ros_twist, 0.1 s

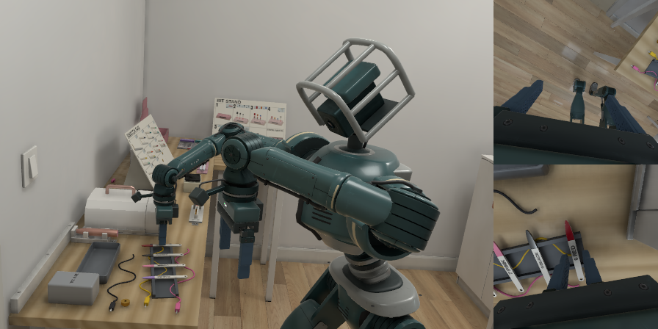R 437 -364 36, 0 0 -100, -12 -99 0, 24. L 410 239 278, 0 0 -100, 0 -100 0, 110. Base. Camera 700 1053 712, -33 -90 -28, -94 32 9

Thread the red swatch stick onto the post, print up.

right_twist: {linear: {x: -0.004, y: -0.004, z: -0.037}, angular: {x: 0.00, y: 0.00, z: 0.00}}
right_gripper: {position: 0.024}
left_twist: {linear: {x: 0.000, y: 0.000, z: 0.000}, angular: {x: 0.00, y: 0.00, z: 0.00}}
left_gripper: {position: 0.110}
cmd_vel: {linear: {x: 0.000, y: 0.000}, angular: {z: 0.00}}
